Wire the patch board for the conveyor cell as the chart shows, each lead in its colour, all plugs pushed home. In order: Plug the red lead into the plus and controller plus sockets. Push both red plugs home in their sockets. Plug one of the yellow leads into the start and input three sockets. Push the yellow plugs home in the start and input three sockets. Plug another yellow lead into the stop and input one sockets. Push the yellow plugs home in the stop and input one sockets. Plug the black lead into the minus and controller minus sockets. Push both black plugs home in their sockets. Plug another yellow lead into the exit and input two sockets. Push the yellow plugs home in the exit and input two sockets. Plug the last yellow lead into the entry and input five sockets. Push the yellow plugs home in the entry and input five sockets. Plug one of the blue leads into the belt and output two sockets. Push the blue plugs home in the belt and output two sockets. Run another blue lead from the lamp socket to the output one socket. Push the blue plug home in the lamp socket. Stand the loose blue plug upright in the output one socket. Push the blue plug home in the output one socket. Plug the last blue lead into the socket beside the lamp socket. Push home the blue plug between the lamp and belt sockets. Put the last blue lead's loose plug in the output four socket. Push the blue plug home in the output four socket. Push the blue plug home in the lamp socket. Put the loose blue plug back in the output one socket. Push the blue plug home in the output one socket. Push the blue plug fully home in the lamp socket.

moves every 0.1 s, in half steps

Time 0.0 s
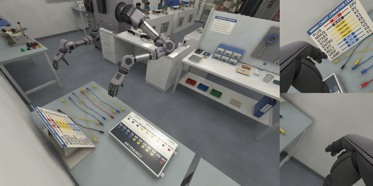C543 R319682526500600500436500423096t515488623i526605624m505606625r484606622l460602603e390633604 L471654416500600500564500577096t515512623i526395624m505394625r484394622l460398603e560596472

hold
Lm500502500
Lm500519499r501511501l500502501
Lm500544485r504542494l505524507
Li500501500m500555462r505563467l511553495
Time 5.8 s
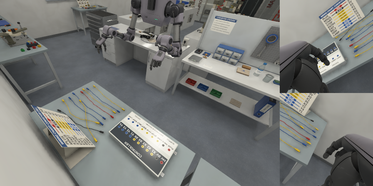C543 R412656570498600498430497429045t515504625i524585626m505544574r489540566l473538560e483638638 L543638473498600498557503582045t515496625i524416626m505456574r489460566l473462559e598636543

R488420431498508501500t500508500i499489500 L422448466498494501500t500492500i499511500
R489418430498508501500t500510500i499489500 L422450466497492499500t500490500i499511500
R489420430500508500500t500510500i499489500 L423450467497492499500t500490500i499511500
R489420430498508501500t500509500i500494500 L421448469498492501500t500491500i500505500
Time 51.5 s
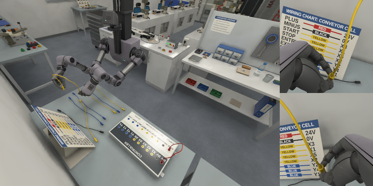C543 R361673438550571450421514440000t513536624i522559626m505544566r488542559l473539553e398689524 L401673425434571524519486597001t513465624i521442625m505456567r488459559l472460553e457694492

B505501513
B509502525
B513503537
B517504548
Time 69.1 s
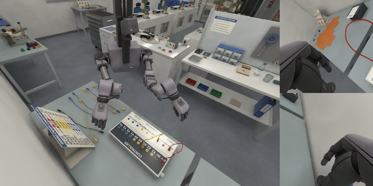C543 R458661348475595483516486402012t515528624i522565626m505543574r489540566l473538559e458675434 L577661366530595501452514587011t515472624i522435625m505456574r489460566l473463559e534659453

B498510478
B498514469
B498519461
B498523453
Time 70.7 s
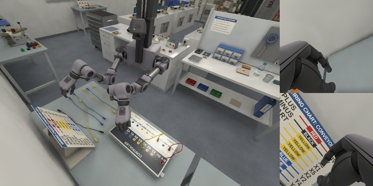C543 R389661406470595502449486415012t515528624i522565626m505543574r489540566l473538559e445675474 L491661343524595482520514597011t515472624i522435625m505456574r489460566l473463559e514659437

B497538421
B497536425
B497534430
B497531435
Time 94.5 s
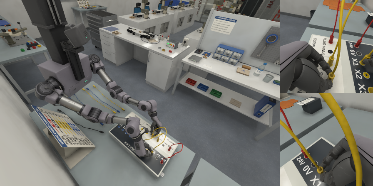C543 R536717333568573507488520403000t512535624i521555626m505545563r488543556l472540551e433694388 L542718366465574442408483535000t511464624i521444625m505455562r488457556l472460551e466687443

hold
hold
hold
L500504500t506481493
hold
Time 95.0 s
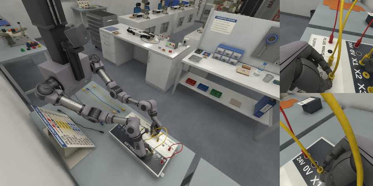C543 R536717333568573507488520403000t512535624i521555626m505545563r488543556l472540551e433693388 L542718366465574442408483535000t511464624i521444625m505455562r488457556l472460551e466687443

hold
L499502498
L499504498
hold
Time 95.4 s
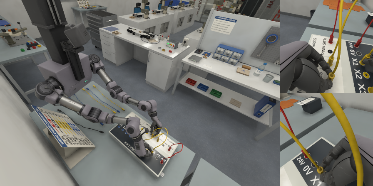C543 R536717333568573507488520403000t512535624i521555626m505545563r488543556l472540551e433693388 L542718366465574442408483534000t511464624i521444625m505455562r488457556l472460551e466686443

L500506500
L500508500
hold
Rt507523492 L497510499
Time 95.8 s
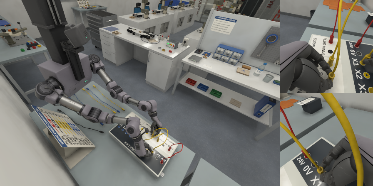C543 R536717333568573507488520403000t512535624i521555626m505545563r488543556l472540551e433693388 L542718366465574442408483535000t512464624i521444625m505455562r488457556l472460551e466686443

hold
hold
L497506499
L499502498
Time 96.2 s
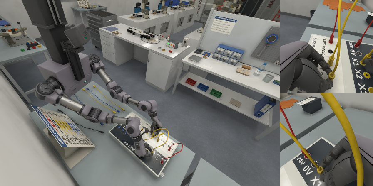C543 R536717333568573507488520403000t512535625i521555626m505545563r488543556l472540551e433693388 L542718366465574442408483535000t512464624i521444625m505455562r488457556l472460551e466686443

hold
L499502498
hold
hold
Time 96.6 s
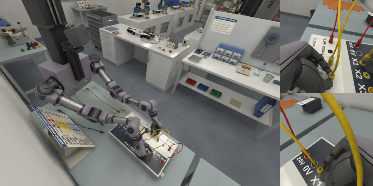C543 R536717333568573507488520403000t512535625i521555626m505545563r488543556l472540551e433693388 L542718366465574442408483534000t512464624i521444625m505455562r488457556l472460551e466686443

Lt506480493
hold
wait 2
Rt505516494i499483493 Lt504486496i499512495
Rt502505499i500495499 Lt501496499i499504499
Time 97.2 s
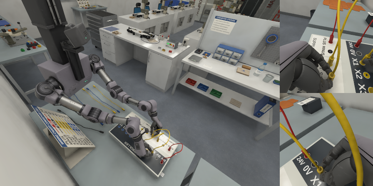C543 R536717333568573507488520403000t512535625i521555627m505545563r488543556l472540551e433693388 L542718366465574442408483535000t512464624i521444625m505455562r488457556l472460551e466686443

R498502501t500499500i500501500 Lt500501500i500499500
L499502498
Rt500499500 Li500499500
Ri500500499 Lt500501500
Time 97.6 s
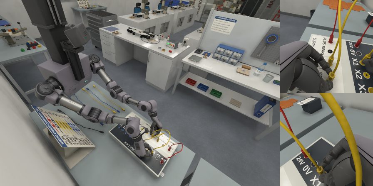C543 R536717333568573507488520403003t512533625i521557627m505545563r488543556l472540551e433694388 L542718366465574442408483534002t511466624i521442625m505455562r488457556l472460551e466686443

Rt500497500i500503500 Lt500503500i500497500
Rt501494499i501508499m500499504r500498503l500499503 Lt500505500i500496500
Rt502493500i501509499m500500506r500499505l501498505 Lt500503500
Rt502497500i500505499m500500506r500499505l501498506 Lt502502500m500501505r500502504l500502504
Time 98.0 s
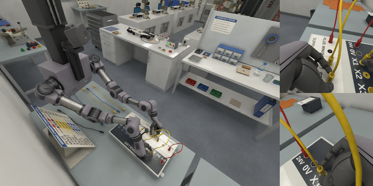C543 R535717333568573507488520403011t513528624i522564626m505544566r488542558l473539554e433694388 L542718366465574442408483534008t511470624i522438625m505455562r488457556l472460551e466686443

Rt502501500i500501500m500500506r500499506l500499505 Lt503501500i500499500m500502507r500501505l501502505
Ri500498500m500499505 Li500499500m500501509r500501505l501502506
Rm500499504r500499504l500500502 Lt502500500m500500506r500501506l500501504
Lm500499504r500501505l500500503
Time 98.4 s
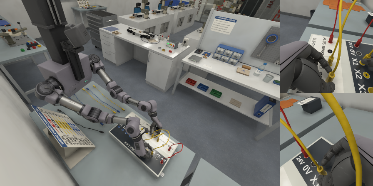C543 R536717333568573507488520403010t515529624i522564626m505544573r489541564l473538559e433694388 L542718366465574442408483534009t514471624i522437625m505457571r488459561l473462557e466686443

R502498499m500500501 L500498500r500501504l500500502
R504496499 L500492500m500500502
R504496499 L501488497m500500501
R504498499 L501490497
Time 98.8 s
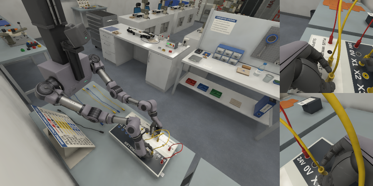C543 R536717333568573507488520403010t515529624i522564626m505543574r489540566l473538559e434693388 L542717366465574442408483534009t515471624i522437625m505457574r489460566l473462559e466686443

hold
R500500500
hold
R500498500 L500496500
R498486501 L500486500
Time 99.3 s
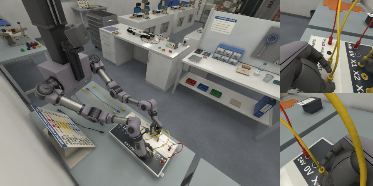C543 R536716333568573507488520403010t515529624i522564626m505543574r489540566l473538559e434692388 L542716366465574442408483534009t515471624i522437625m505457574r489460566l473462559e466685443

R498476501t500502500i500498500 L500478500t500498500i500501500
R498480501t500505500i499495500 L502484499t500495500i500504500
hold
Rt500505500i499495500 L500500500t500496500i500504500
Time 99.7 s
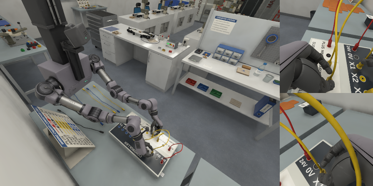C543 R536713333568573507488520403003t515533624i522559626m505543574r489540566l473538559e434692388 L542713365465574442408483534003t515466624i522440625m505457574r489460566l473462559e466684443

Rt500504500i499495500 Lt500496500i500504500
Rt500504500i499495500 Lt500496500i500504500
Rt500505500i499494500 Lt500496500i500505500
Rt500500499i499494500 L500500500t500501500i500505500
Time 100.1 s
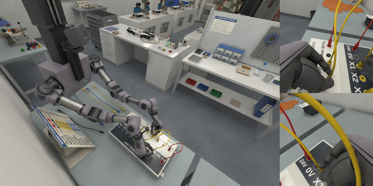C543 R536713333568573507488520403000t515537625i521555627m505543574r489540566l473538559e434692388 L542713366465574442408483534000t515463625i521445626m505457574r489460566l473462559e466685443

Rt501504498i500495497
Rt501508497i499492496m500500497r500500497l500500498 Lt501494498i500504498
Rt501511498i499491496 Lt501487496i499506496m500500497r500500498l500500498
Rt501509499i499493498m500500497r500500497l500500497 Lt501484495i499509495r500500497
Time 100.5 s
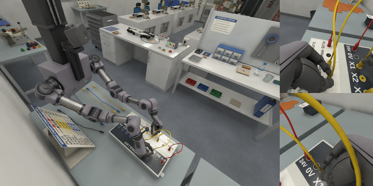C543 R536713333568573507488520403000t514537624i521553626m505543571r489541563l473538557e434692388 L542713366465574442408483534000t515462624i521446625m505456572r489460565l473462558e466685443

R500502500t501508498m500500497r500500497 L500502500i499512495m500500497l500500497
R498508501m500500497l500500498 L498506501m500500497r500500497
R498514501t501509497i499490496m500500497r500500497l500500498 L498512504t502487496i499513495m500500497r500500497l500500498
R497520502t501511497i499489496m500500497r500501497l500500498 L496518505t502486495m500500497l500500498
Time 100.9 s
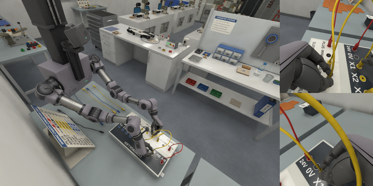C543 R536713332569572507488520403000t515538624i521553626m505544568r489541560l473538555e434692389 L542713366465574442408483534000t515462624i521447625m505456569r489460561l473462556e466685443

R495524503t501509498i499491497m500500497l500501498 L496522505m500500497r500499497l500500498
R493526504499500503500m500501498 L493524504m500500497l500499498
R493528507m500501500r500500501 L490526507
R493530507m500500501l500501501 L489526505m500500497r500499498l500499498
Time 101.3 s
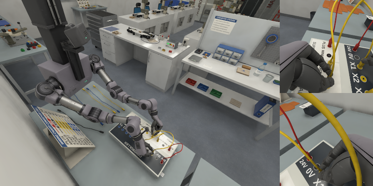C543 R536714332569572506488519403000t516537625i521552626m505544566r488541558l473539553e433693389 L543714366466573441407484534000t516462624i521446625m505456565r488459558l473462553e465686443

R494530506m500500502r500500502l500500501
R493530504t500511497i499492497 L492526503
R492530503 L495526503m500499499r500499499l500499499
L494526506
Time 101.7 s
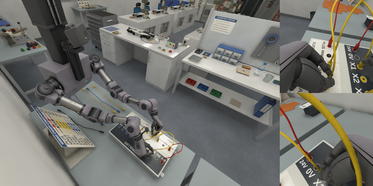C543 R536714332570572506488519403000t516536625i521552626m505544567r488542560l473539554e433693389 L543714365465573441408484535000t517463624i521447625m505456563r488458556l472461552e466686443

R491530504
R490528507 L491524508
R491528508 L489524509
L488524508
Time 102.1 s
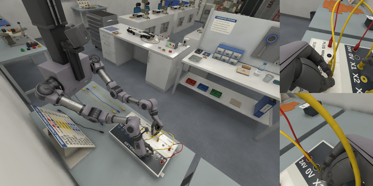C543 R536714332569572506488519403000t517536625i521552626m505544567r488542560l473539554e433694389 L543714366465573441408484535000t517463624i521447625m505455563r488457556l472460551e466686443

hold
hold
hold
hold
hold
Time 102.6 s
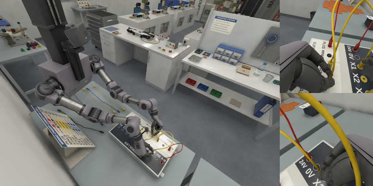C543 R536714332569572506488519403000t517536625i521552626m505544567r488542560l473539554e433694389 L543714366466573441407484535000t517463624i521447625m505455563r488457556l472460551e466686443

L490512507t499486495i499511495
L490504507t499494498i500503498m500501504r500501503l500501503
L492502506t499504500i501493500m500502508r500503507l501502506
Lt500508501i501490501m500500507r500501506l501502506
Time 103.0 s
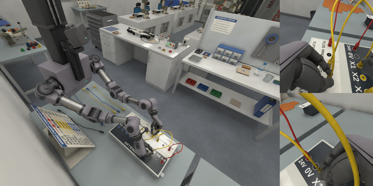C543 R536714332569572506488519403000t516536625i521552626m505544567r488542560l473539554e433694389 L542714366465574442408483534000t515463624i521446625m505456565r488458558l473461553e465686443

R496518505 Lt500509501i501490501m500500506r500501506l500501505
Lm500499505r500500504
Lt499502500i500498500r500501503
Lm500500502
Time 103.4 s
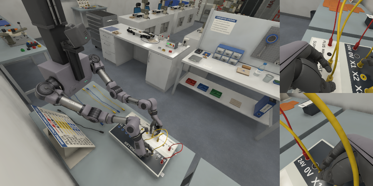C543 R536715332569572506488519403000t516537625i521552626m505544567r488542560l473539554e433694389 L542714367465574442408483534010t515471625i522435626m505456574r489460566l473463559e465686443

Li500501500
hold
L497502502
L495504503
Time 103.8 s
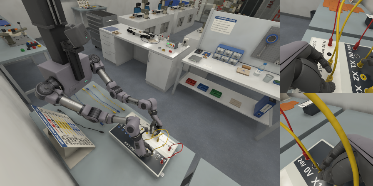C543 R535715332569572506488519403000t516537625i521552626m505544567r488542560l473539554e433694389 L542714367465574442408483534010t515471625i522436626m505456575r489460566l473462559e465687443

hold
hold
hold
L502510499
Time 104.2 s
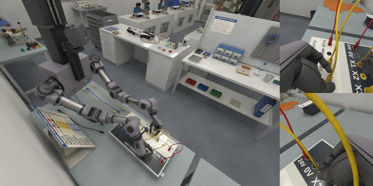C543 R535715332569572506488519403000t516537625i521552626m505544567r488542560l473539554e433694389 L542714367465574442408483534010t515471625i522436626m505456575r489460566l473462559e465687443

L504520499t501497500i500502500
L503516501t500494500i499505500
hold
Lt500494500i499505500
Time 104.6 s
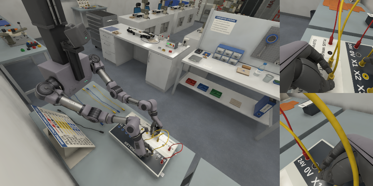C543 R535715332569572506488519403000t516537625i521552626m505544567r488542560l473539554e433694389 L543716366465574442408483535003t515467625i522440626m505456575r489460566l473462559e466686443

Lt500499500i499505500
Lt501494498i500505498
Lt502482494i499516493m500500497r500500498l500500498
Lt504471488i498525487r500500497
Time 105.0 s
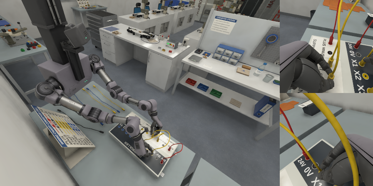C543 R535715332569572506488519403000t516537625i521552626m505544567r488542560l473539554e433694389 L542716366465574442408483534000t514465625i521443625m505456573r489460565l473462558e466686443

L498504501t505469486i498528485m500500497l500500497
L497506502t505469486i498528485m500500497r500500497
L497510502m500500497r500500497l500500498
L495514503m500500497l500500498
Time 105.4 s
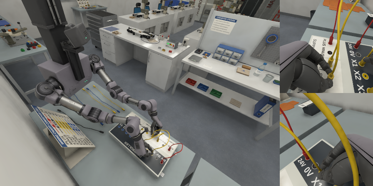C543 R535715332569572506488519403000t516537625i521552626m505544567r488542560l473539554e433694389 L542716366465574442408483534000t513463624i521443625m505456569r489460561l473462556e466686443

L495518503t507470486m500500497r500500497l500500498
L493524504
L493528504i498528484m500500497r500499497l500499498
L493528507
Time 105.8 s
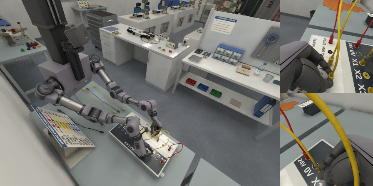C543 R536715332569572506488519403000t516537625i521552626m505544567r488542560l473539554e433694389 L542718366465573442408484535000t514463624i521443625m505456566r488459558l473462553e465687444

L493528507t505470486m500500497r500499498l500499498
L493524507
L493526507
Li498528485m500499499r500498499l500499499
L492524506
L491524504
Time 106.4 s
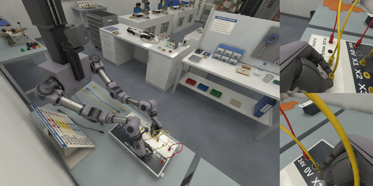C543 R536715332569572506488519403000t516537625i521552626m505544567r488542560l473539554e433694389 L542718366465573441408484535000t513464624i521444625m505455563r488457556l472460551e465688444

hold
L489524505
L488524508
L491524508
L496524508
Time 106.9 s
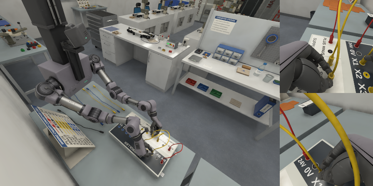C543 R536715332569572506488519403000t516537625i521552626m505544567r488542560l473539554e433694389 L542718366466573441407484535000t513463624i521443625m505455563r488457556l472460551e465688444

hold
L496522505
L497514502
L497504502
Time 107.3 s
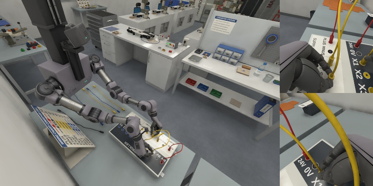C543 R536715332569572506488519403000t516537625i521552626m505544567r488542560l473539554e433694389 L542718366465573441408484535000t513464624i521444625m505455563r488457556l472460551e465687444

L497504502
L497504502
hold
hold
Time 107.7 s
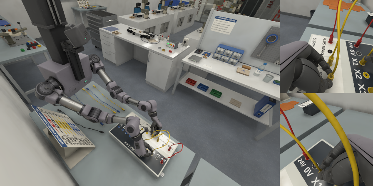C543 R536715332569572506488519403000t516537625i521552626m505544567r488542560l473539554e433694389 L542718366465574442408483534000t512463624i521444625m505455563r488457556l472460551e465687443

hold
hold
hold
hold
R496510505t500510497m500499501r500500501l500500501 L499504503t505481493i499518492
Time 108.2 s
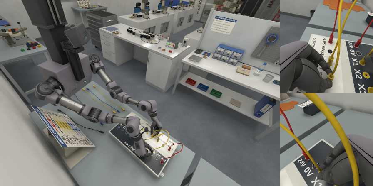C543 R535715332569572506488519403000t516537625i521552626m505544567r488542560l473539554e433694389 L542718366465574442408483534000t511463624i521444625m505455563r488457556l472460551e465687443

R496502505t500504498i500499499m500499503r500499502l500500502 L499502503t501497499i500503499
R496500505t499495499i501508500m500499505r500499505l500499504 Lt500501500i500499500
R495500503t499491499i501512499m500500506r500499505l500499504 L501498504
R489492502t500490500i501511499 L504492509t500501500i500500499
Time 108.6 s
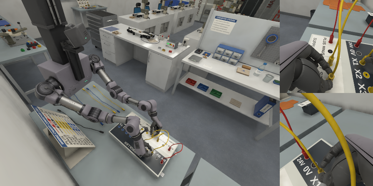C543 R534715333568573506488520403006t515532624i522561625m505543573r489540565l473538559e433694389 L542718367465574442408483534002t511465624i521441626m505455563r488457556l472460551e466687443

R483480499t500494500 L508480516i500500499
R473460499i500502500 L515460526t500504500i500497500
R463444496 L521442534t502507500i501494500m500501505r500502504l500501503
R462430494498496504500 L524428539503500498500i500495501m500500506r500501505l500501504
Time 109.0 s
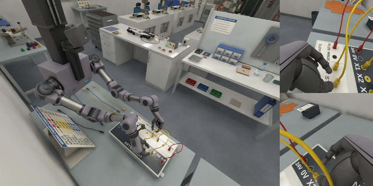C543 R528705333568573506488520403012t515528624i522565625m505543574r489540566l473538559e432696390 L546709372465574442408483534008t512470624i522438625m505456565r488458558l473461553e468686445

R467424493494492509500 L521422539509500496500t502503500m500500506r500501505l500501505
R476428492488484515500 L515428533516498492500t502501501i500498501m500500506r500501506l500501505
R483438492483476521500 L511438527523496487500m500501505l500501504
R487448492481474525500 L504446521524496486500t501500500r500501504
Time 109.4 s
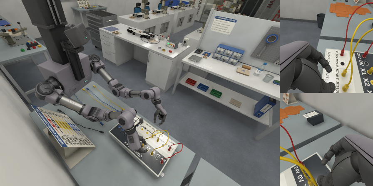C543 R523692331558581507499510400012t515528624i522565625m505543574r489540566l473538559e434693389 L549695379472583451406486530011t515472625i522435626m505457573r489459564l473462558e471681445

R487448492481474525500 L504446521526496485500m500500502
R490448492481474525500 L507446524526496485500l500500501
R492448491480472523500 L506446527526496485500
R492452491480472523500 L506448530526496485500
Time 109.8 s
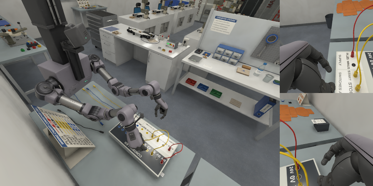C543 R520682329542591504517497402012t515528624i522565625m505543574r489540566l473538559e437686386 L550684385482592466404491525011t515472624i522435626m505456574r489460566l473462559e471675441

R491452489481472525500 L504448531526496485500
R489454488482474524500 L506452534526498485500
R490454485482474524500 L508452538526496485500
R488460486482474524500 L509454542526496485500
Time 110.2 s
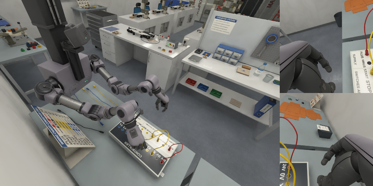C543 R518674327527596499534490407012t515528624i522565625m505543574r489540566l473538559e440679382 L552675392492598481402497522011t515472624i522435626m505456574r489460566l473462560e471670439

R488462486480474523500 L508458545526496485500
R486462486480474523500 L509460549526496485500
R483466485481474525500 L510464554526496485500
R479472483481472525500 L513468559526496485500
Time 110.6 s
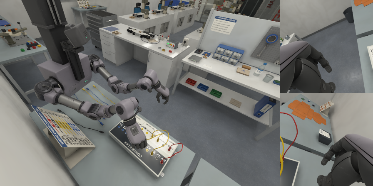C543 R514665323509599488556485418012t515528624i522565625m505543574r489540566l473538559e442673380 L555666405505600501402505519011t515472624i522435626m505456574r489460566l473462560e471667438

R476476482481474522500 L515474562526496485500
R471482481481474522500 L517480568526496485500
R471486481482474524500 L518486567526496485500
R472492483483478521500 L517492561523496487500
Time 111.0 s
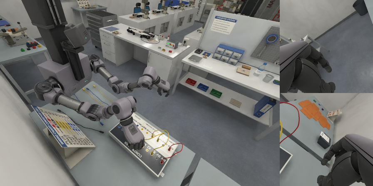C543 R508662319497597475572485432012t515528624i522565625m505543574r489540566l473538559e441672377 L559662419515597519402512517011t515472624i522435626m505456574r489460566l473462560e472669440

R477496487487484516500 L514496546518496491500
R486500493494490509500 L508500526
L502500511
R500500500500500500500
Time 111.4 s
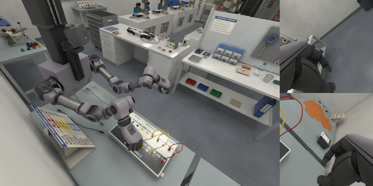C543 R505661317493595471577486438012t515528624i522565625m505543574r489540566l473538559e441673376 L560661424518595524402514517011t515472624i522435626m505456574r489460566l473462560e473670442

hold
hold
hold
L502498499
L503498498
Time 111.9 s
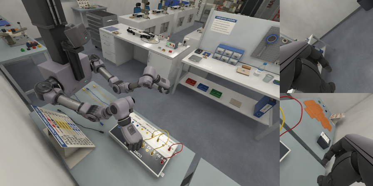C543 R505661317493595471577486437012t515528624i522565625m505543574r489540566l473538559e441673377 L560661424518595524402514517011t515472624i522435626m505456574r489460566l473462560e473670442

hold
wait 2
B499502499
B498506494
L500500500 B495511488
